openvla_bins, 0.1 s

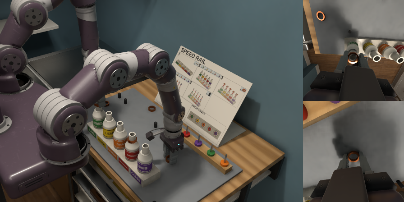R 72 221 1314, -3 82 57, 48 51 -71, 35. L -210 1 1359, 3 80 60, 53 50 -68, 34. Base. Camera 1806, 4 -82 -57

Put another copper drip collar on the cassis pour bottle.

128 128 128 128 128 128 0 128 132 130 133 134 120 66 128 128 128
